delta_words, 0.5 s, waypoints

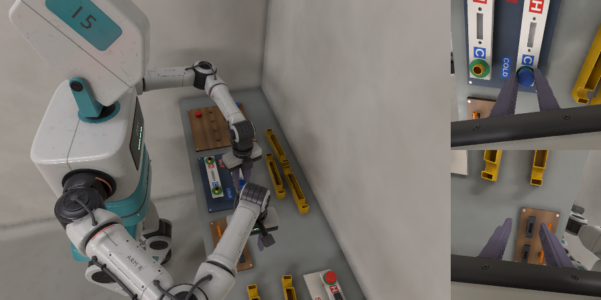R 59 883 434, 0 100 0, -98 0 -22, 53. L 44 935 713, 0 100 0, 87 0 49, 30. Base. Camera 991, -1 73 68, 100 2 0

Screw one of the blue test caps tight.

L left 1 cw 55 close 30
